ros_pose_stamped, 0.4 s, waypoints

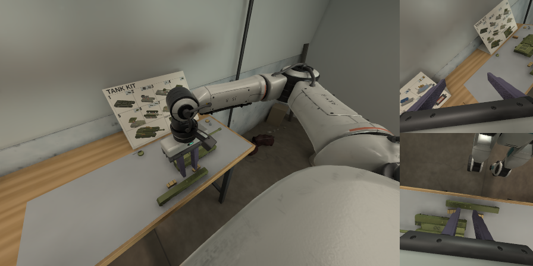R 376 -171 102, 1 -1 -100, -3 100 -1, 37. L 466 295 352, 71 -23 -66, -50 -83 -25, 128. Base. Camera 138 -49 509, 61 -43 -67, -58 -81 0
right_pose: {position: {x: 0.3758, y: -0.1714, z: 0.1019}, orientation: {x: -0.015, y: 1.000, z: -0.004, w: 0.003}}
right_gripper: {position: 0.0368}
left_pose: {position: {x: 0.4659, y: 0.2953, z: 0.3515}, orientation: {x: -0.863, y: 0.293, z: -0.410, w: 0.006}}
left_gripper: {position: 0.1280}
base: {forward: 0.0000, left: 0.0000, turn_left: 0.000}

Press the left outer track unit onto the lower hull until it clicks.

right_pose: {position: {x: 0.3721, y: -0.1671, z: 0.0952}, orientation: {x: -0.016, y: 1.000, z: -0.001, w: 0.001}}
left_pose: {position: {x: 0.4660, y: 0.2952, z: 0.3515}, orientation: {x: -0.863, y: 0.293, z: -0.411, w: 0.006}}
base: {forward: 0.0001, left: 0.0000, turn_left: 0.000}
